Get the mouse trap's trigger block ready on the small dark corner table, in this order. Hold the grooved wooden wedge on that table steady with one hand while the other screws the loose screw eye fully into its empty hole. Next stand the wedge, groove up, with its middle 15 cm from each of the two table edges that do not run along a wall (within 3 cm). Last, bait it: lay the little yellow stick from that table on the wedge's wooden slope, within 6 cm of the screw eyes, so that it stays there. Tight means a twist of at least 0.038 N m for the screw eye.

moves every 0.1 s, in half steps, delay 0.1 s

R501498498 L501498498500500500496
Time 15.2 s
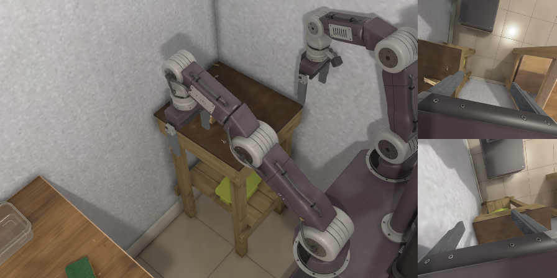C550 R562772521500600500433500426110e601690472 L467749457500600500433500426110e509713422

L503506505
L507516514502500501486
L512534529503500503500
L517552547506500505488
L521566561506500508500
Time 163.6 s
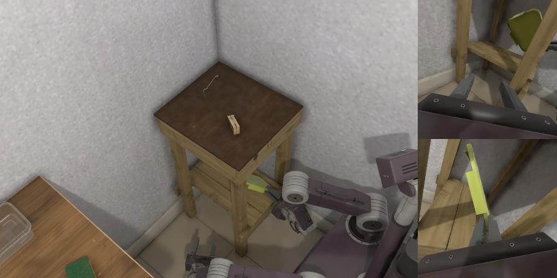C550 R528917522455533583554436555007e548832468 L462936475516531594599500483060e481859404

R493494486476512527500
R493494483476514527500
R493494483476516527500
R493494483476516527500
R493494483478516526500
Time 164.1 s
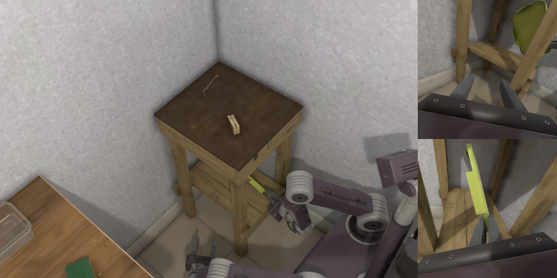C550 R527916518456539581572461558007e550826464 L462936475516530594599500483060e481859404

R493494481478516526500
R493492481478518526500
R495492482478518526500
R496492480478518526500
R497492479478518526500
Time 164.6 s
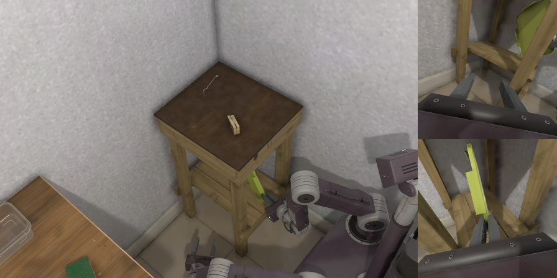C550 R525914514459545579586491550007e553820460 L462936475516530594599500483060e481859404

R497492479478518526500
R497492479477518523500
R500492479476520521500
R500492479476520521500
R501492480477520523500
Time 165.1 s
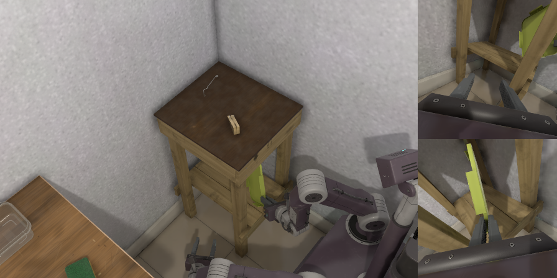C550 R524912508462553576592520533007e557814456 L462936475516530594599500483060e481859404

R503490479477522523500
R504490477476522521500
R506490478476520521500
R507492480477522520500
R507492480476524519500
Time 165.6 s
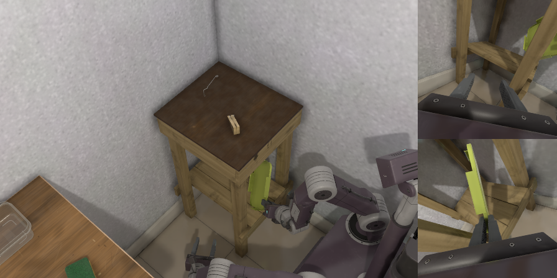C550 R525910502465562570589544505007e564806454 L462936475516530594599500483060e481859404

R509490481476524516500
R510490482476524516500
R510492482476526516500
R511492481477526514500
R513494482475526513500
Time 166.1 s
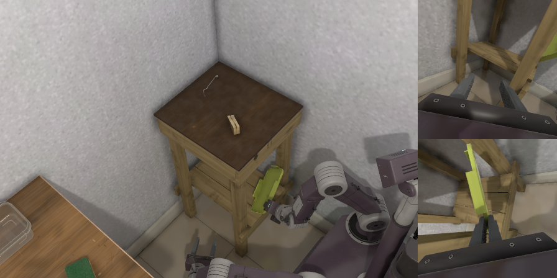C550 R527908497470571564581554477007e570801455 L462936475516530594599500483060e481859404

R513496485477524514500
R508498491485516508500
R504498498495506503500
hold
hold
